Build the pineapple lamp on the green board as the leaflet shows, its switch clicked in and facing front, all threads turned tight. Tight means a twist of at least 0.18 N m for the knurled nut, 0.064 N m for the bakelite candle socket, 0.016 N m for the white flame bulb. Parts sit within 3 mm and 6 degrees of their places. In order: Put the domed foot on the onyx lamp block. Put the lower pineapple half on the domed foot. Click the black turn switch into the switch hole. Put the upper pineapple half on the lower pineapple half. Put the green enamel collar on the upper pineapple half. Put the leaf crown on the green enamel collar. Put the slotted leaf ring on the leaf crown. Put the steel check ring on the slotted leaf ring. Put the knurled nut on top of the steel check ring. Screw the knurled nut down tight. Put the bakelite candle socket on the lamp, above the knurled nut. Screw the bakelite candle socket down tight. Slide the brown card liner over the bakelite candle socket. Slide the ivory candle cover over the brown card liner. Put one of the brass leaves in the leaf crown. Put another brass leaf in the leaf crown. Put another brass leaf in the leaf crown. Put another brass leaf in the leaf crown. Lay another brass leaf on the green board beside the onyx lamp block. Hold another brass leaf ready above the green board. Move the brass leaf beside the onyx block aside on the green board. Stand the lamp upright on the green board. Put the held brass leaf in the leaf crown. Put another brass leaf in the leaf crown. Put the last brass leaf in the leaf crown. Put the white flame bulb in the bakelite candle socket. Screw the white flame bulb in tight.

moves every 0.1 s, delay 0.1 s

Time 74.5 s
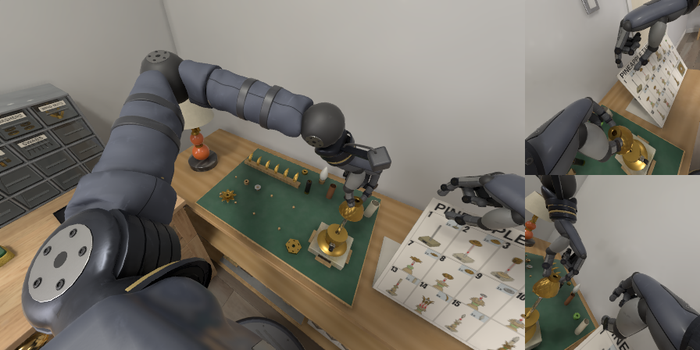C545 R592571308494587550491450586016t515525624i515569625m506543575r490540566l479539560e629563193 L557585321510597478408501460010t515470624i515434625m507455563r490457556l478458551e455529353

L499505500
L499505500
L500504500
hold
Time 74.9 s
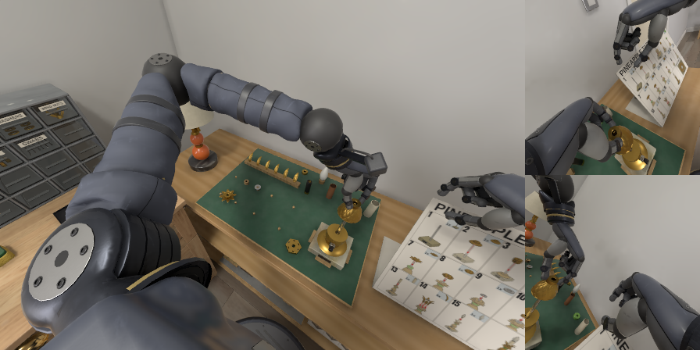C545 R592571308494587550491450586016t515525624i515569625m506543575r490540566l479539560e629563193 L557587321510597478408501460010t515470624i515434625m507455563r490457556l478458551e455531353

hold
hold
L500505499
L500512499
L500522500
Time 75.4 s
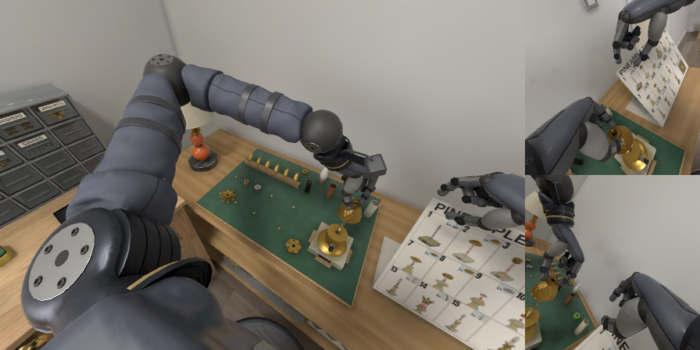C545 R592571308494587550491450586016t515525624i515569625m506543575r490540566l479539560e629563193 L557588321510597478408501460010t515470624i515434625m507455563r490457556l478458551e455531354

L500529501
L499534500
L499535500e505518503
L499531500500500500500e505515502
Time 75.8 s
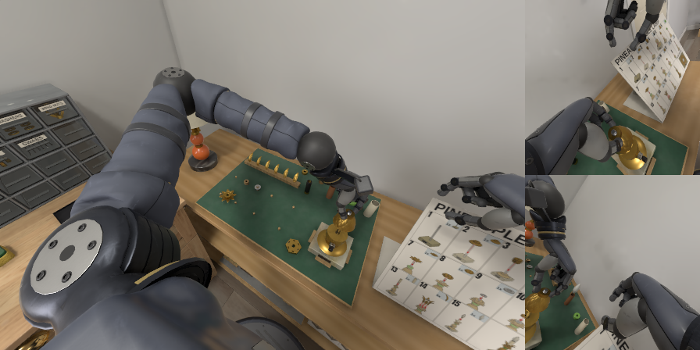C545 R592571308494587550491450586016t515525624i515569625m506543575r490540566l479539560e629563193 L557600321510597477408500460010t515470624i515434625m507455563r490457556l478458551e457538355

L500525500e504513502
L500517499
L500510500
L500505500
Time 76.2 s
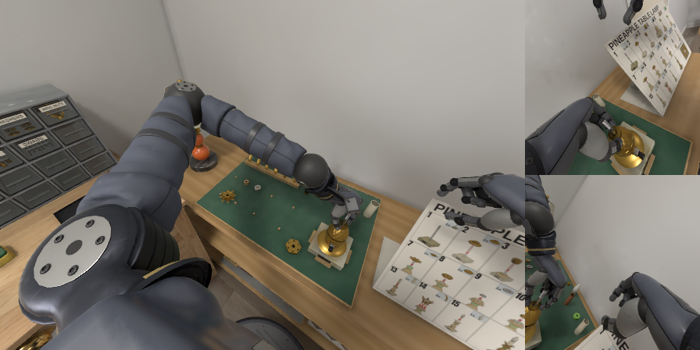C545 R592572308494587550491450586016t515525624i515569625m506543575r490540566l479539560e629563193 L557612321510597477408500460010t515470624i515434625m507455563r490457556l478458551e459544356

hold
hold
Ri500501500
Rt500496501i500506501m500500503
Rt500485502i500517502m499504521
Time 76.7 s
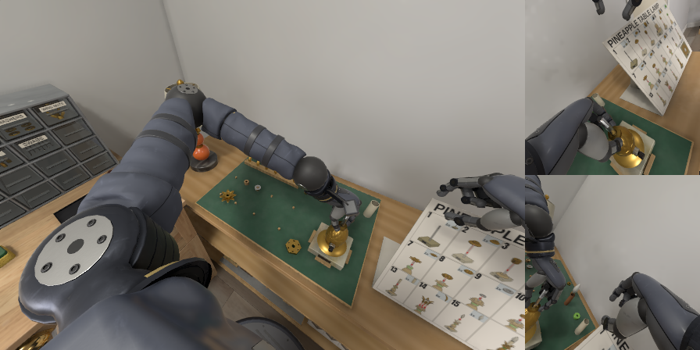C545 R592572308494587550491450586017t515524624i515569625m506543575r490540566l479539560e629563193 L557613321510597477408500460010t515470624i515434625m507455563r490457556l478458551e459545356

Rt500473501i504527501m497527543
Rt500470498i506525499m498554544
Rt500478497i506519497m499552526
Ri505510497m503537506
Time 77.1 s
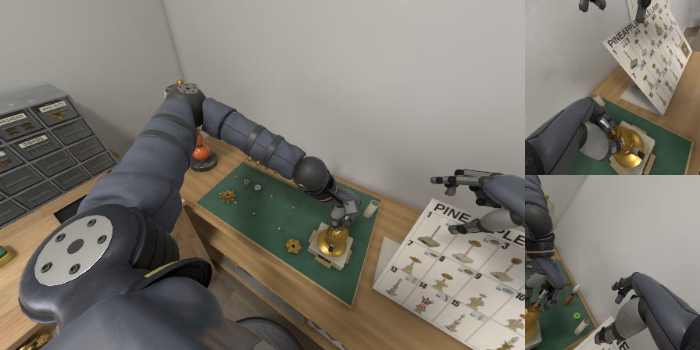C545 R592572308494587550491450586079t515495625i520599626m503581624r490540566l479539560e629563193 L557613321510597477408500460010t515470624i515434625m507455563r490457556l478458551e459545356

Rm503516500
Rm502507500
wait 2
Rt500508501i500498500m500496500 Lt500488497i502512497
Rt500516501i500490500m500488500 Lt500496499i501504499
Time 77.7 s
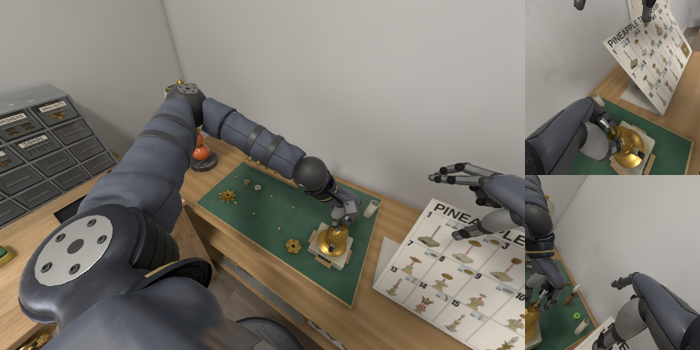C545 R592572308494587550491450586096t515488623i523602626m506606625r490540566l479539560e629563193 L557613321510597477408500460010t515470624i515434625m507455563r490457556l478458551e459545356

Rt500515501 Lt500501500i500499500
Rt500512500m500489500 Lt500502500i500498500
Rt500512500i501493499m500488500 Lt500503500i500497500
Rt500506500i500490500m500488500 Lt500504500i500496500
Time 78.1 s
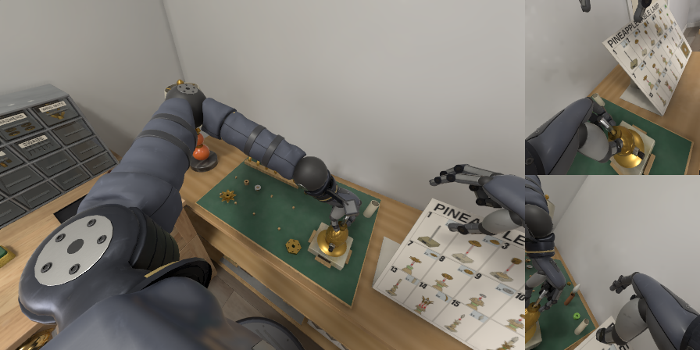C545 R592572308494587550491450586072t515505625i523592626m506594625r490540566l479539560e629563193 L557613321510597477408500460013t515472624i515432625m507455563r490457556l478458551e459545356

Rt500505500i500489500m500488500 Lt500508500i500493500m500501505r500500503l500501504
Rt500503500i500496500m500495500 Li500495500m500500506r500501504l500501503
Ri500496500m500496500 Lm500500506r500502507l501502506
Rt500498500i500500499m500499500 Lt500502500m499500506r500501504l500501503
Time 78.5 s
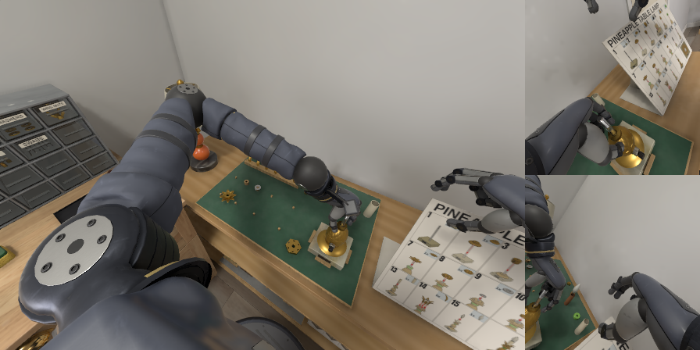C545 R592572308494587550491450586052t515513624i524581626m506580626r490540566l479539560e629563193 L557613321510597477408500460023t515479624i515426625m507456567r490458559l478459554e459545356

Rt500503500i500497500m500496500l500500499 Lm499501505r500499503l500500503
Rt500502500m500499500 Lr500500502l500500502
Rt500505499m500498499 Lr500500502
Rt500501500m500501500
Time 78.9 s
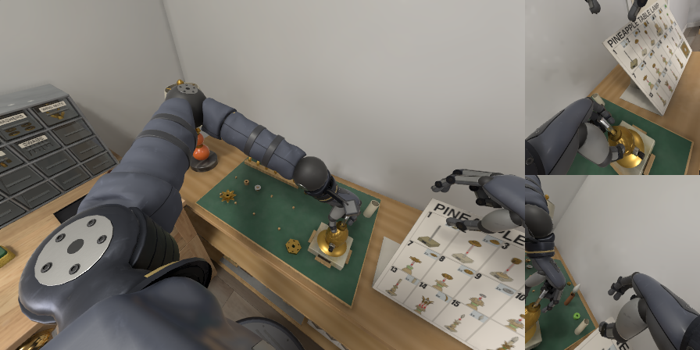C545 R592572308494587550491450586047t515515624i524578626m506577626r490540566l479539559e629563193 L557613321510597477408500460025t515481624i515425625m506457573r490459564l478460558e459545356

Rl500500501 Lr500501501l501500501
Lr500501501
R499500501 L499499500
R497504504 L499494502r500500501
R493510510499501500500 L499487504
R486520520497505500500 L497477506
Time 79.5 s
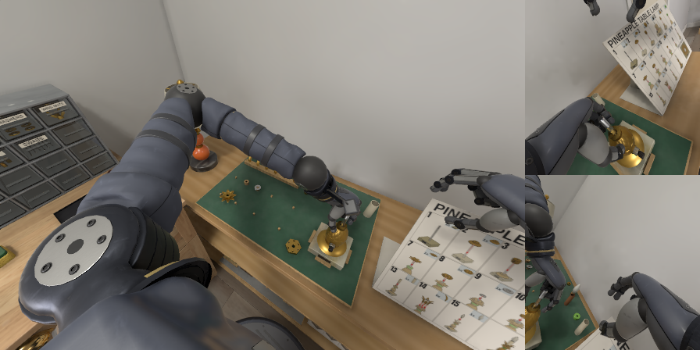C545 R591572309494587550491450586046t515516624i524578626m506578626r490540566l478539560e629564194 L557612321510597477408500460025t515481624i515425625m506457574r490460566l479461559e458545356

R480530530495509499500 L494469509
R477536538491515500500 L487469519502498499500
R477540543488521501500 L480474528505497498500e468486493
R480542546487523501500 L472479536508495497500
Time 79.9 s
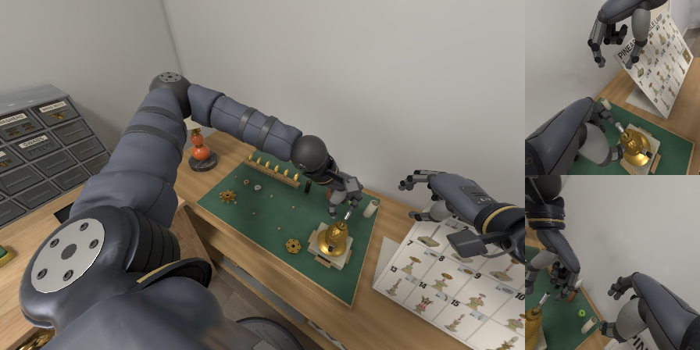C545 R584584321500590543503457590046t515516624i524578626m506578626r490540566l478539560e627572213 L554601326511597479409502459025t515481624i515425625m506457574r490460566l479461559e451539355

R486543547487524502500 L467483542511493496500
R495543547487524503500 L464487544513491496500
R503544546488524504500e463507554 L465489544513491497500
R512543544488524505500 L468490540512491498500
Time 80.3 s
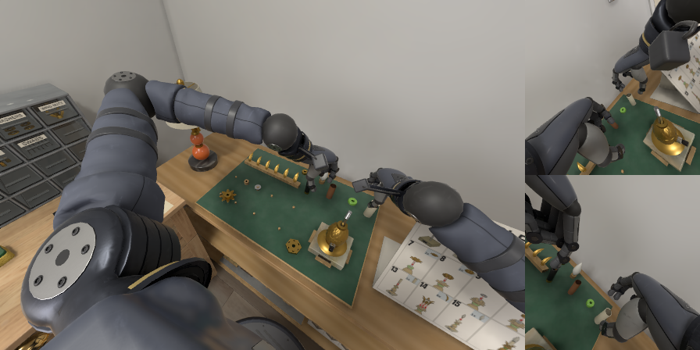C545 R579603340508597522536476590046t515516624i524578626m506578626r490540566l478539560e614580243 L541593344518598496414514451025t515481624i515425625m506457574r490460566l479461559e432538350

R520541543489523506500 L471491536511492498500
R522541539491520506500 L476493531508495498500
R521542534494516505500 L481495525504497499500
R515539525497510504500e472499522 L487496517502498500500
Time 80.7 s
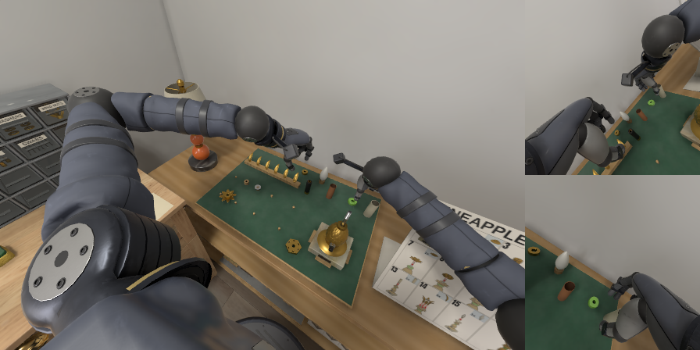C545 R585621358503600503565495576046t515516624i524578626m506578626r490540566l478539560e598582261 L528589360521597513420525445025t515481624i515425625m506457574r490460566l479461559e417543343

R509535514499505502500e484496513 L493497511
R506524506e493497506 L497498504
R504515502e498499501
R501507500
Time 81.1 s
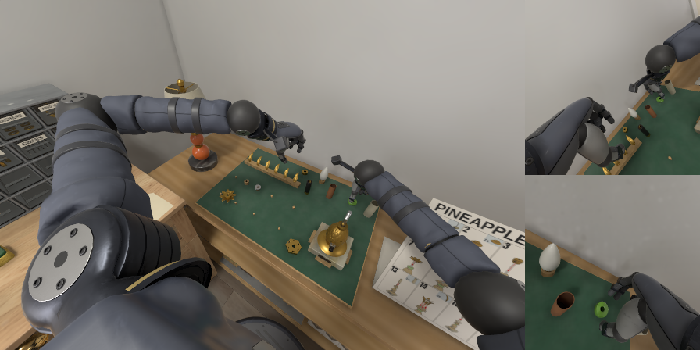C546 R590636365500600499572501569046t515516624i524578626m506578626r490540566l478539560e589581268 L524588366521597515421526444025t515481624i515425625m506457574r490460566l479461559e414544341

L500500500
hold
hold
hold
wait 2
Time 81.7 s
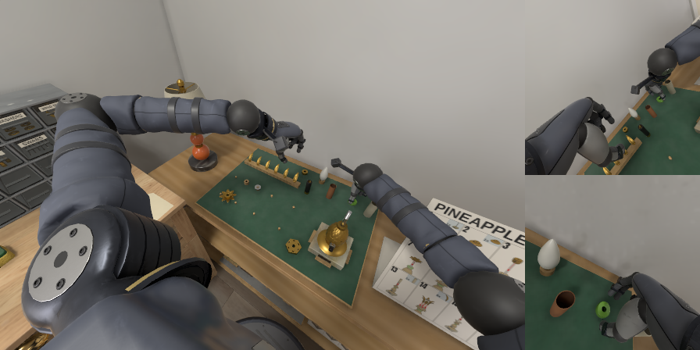C545 R590638365500600500572500569046t515516624i524578626m506578626r490540566l478539560e589581268 L524588366521597515421526444025t515481624i515425625m506457574r490460566l479461559e414544341

R501500500
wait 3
R500503500t500502500i500498500m500498500
R501508500t501507499i500496499m500496499r500501499l501500498e499498503
R501513501t500503500i500498500m500498500r500501500l501500500e498497502
R501514501t500508499i500496499m500496499r500500499l500501499e496500503
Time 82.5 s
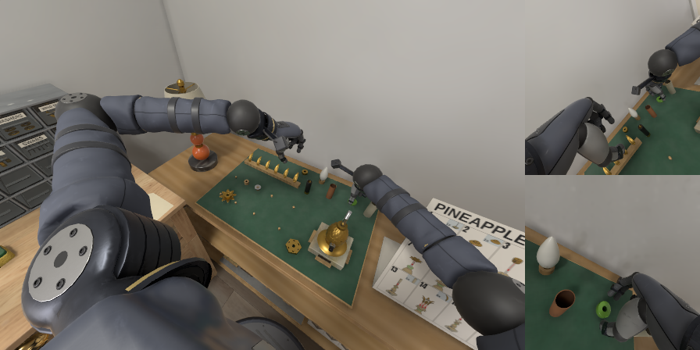C545 R590639365500600500572500569042t515518624i524576625m506576625r490540566l479539560e589581269 L524588366521597515421525444025t515481624i515425625m506457574r490460566l479461559e414544341

R500512501t500498500i500501500m500501500r500500501l500500501
R499507500i500501500m500501500
R500503499
hold
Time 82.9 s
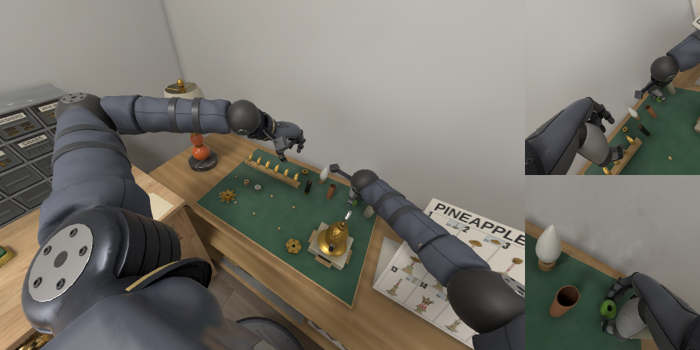C545 R590644365500600500572500569039t515520624i524575625m506575625r490540566l479539560e587581269 L524588366521597515421525444025t515481624i515425625m506457574r490460566l479461559e414544341

hold
hold
Rt500508500i500492500m500492500
Rt500511500i500489500m500488500
Rt500508500i500492500m500492500
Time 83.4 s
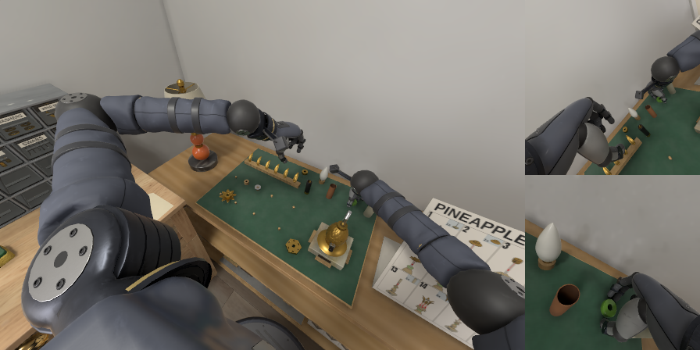C545 R590645365500600500572500569038t515520624i524573625m506574625r490540566l479539560e587581269 L524588366521597515421525444025t515481624i515425625m506457574r490460566l479461559e414544341

Rt500503499i500500499m500500499r500500499l500500499
R500500500t501509498i499499499m500499498r500500497l500500497
Rt501514497i499496499m500496498l501500497
Rt501512497i499495499r500500497
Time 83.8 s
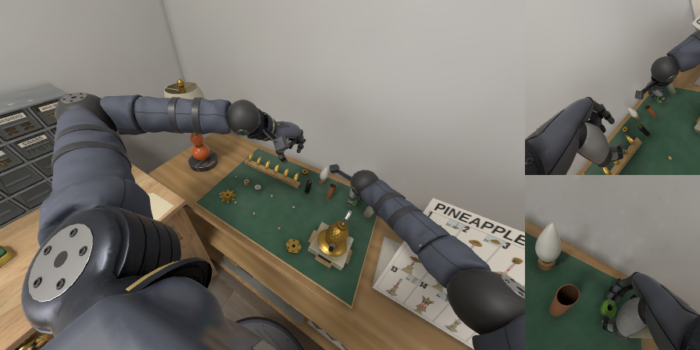C545 R590645365500600500572500569029t515525624i524569625m506569625r490540565l479539559e587581269 L524588366521597515421525444025t515481624i515425625m506457574r490460566l479461559e414544341

Rt501512497i499492498m500492498r500500497l501501497
hold
Rt500512497r500500497l500500498
R500496500t500513497r500500497l500500498
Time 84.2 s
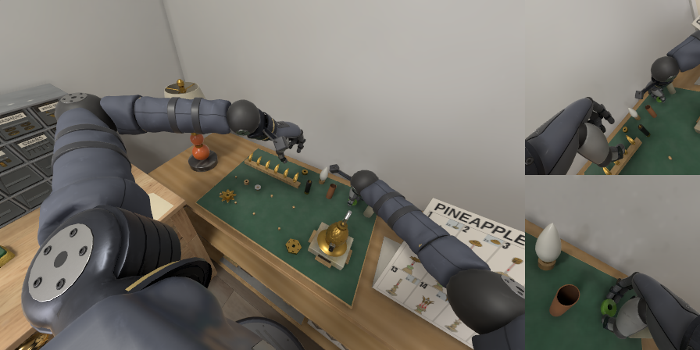C545 R590645365500600500572500569027t516526624i523569625m507569625r490540561l479540555e587581269 L524588366521597515421525444025t515481624i515425625m506457574r490460566l479461559e414544341

R500488500
R499474498500499500500t501513497r500501497l500501498
R497459495500497500500e520479496
R492448489500493500500
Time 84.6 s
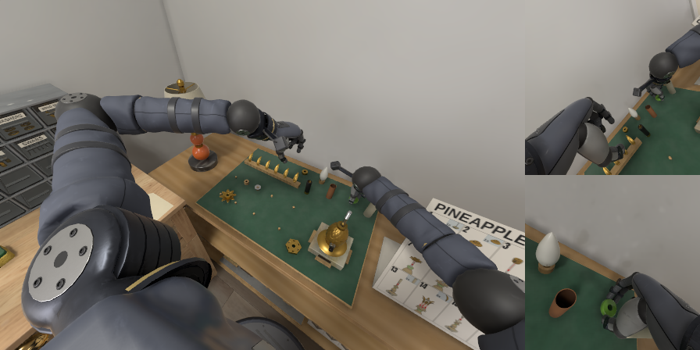C546 R590639365500600500572500570027t515526624i523568625m507568625r490540558l479540553e590579268 L524588366521597515421525444025t515481624i515425625m506457574r490460566l479461559e414544341

R486444481499489500500r499501499l500501499
R479445472499487500500
R473450464500485500500e529481480
R470456459500485501500r500502499e526482480
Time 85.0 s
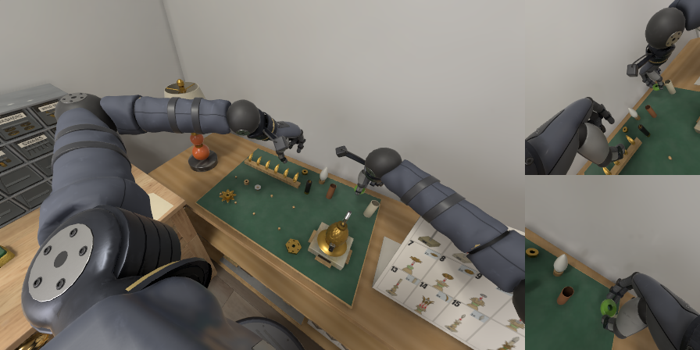C545 R584616357500600500561500579027t515526624i523568625m507568625r490542556l478541551e602570263 L524588366521597515421525444025t515481624i515425625m506457574r490460566l479461559e414544341

R468460457499485501500e521483482
R467462457499485500500
R467463456499485500500
R469467459499487501500
